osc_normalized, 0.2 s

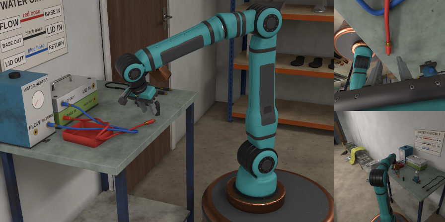R 500 159 61, -23 -41 -88, 88 -47 -1, 35. Camera 280 1779 721, 9 -92 -38, -100 -8 -2

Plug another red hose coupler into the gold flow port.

[0.028, 0.013, -0.157, 0.004, -0.013, 0.017, 0.36]
